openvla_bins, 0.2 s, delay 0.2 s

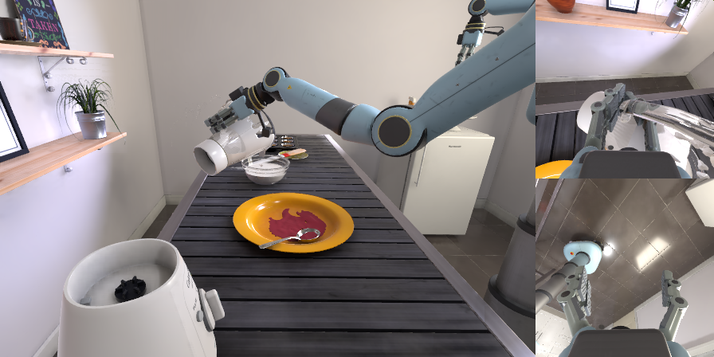R 797 -433 1151, -1 93 36, 71 -25 66, 104. L -160 -150 811, -83 37 42, 21 -48 85, 1. Camera 374, 1 -93 -36

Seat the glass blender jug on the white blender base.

128 128 128 128 128 128 255 125 138 128 139 131 120 0
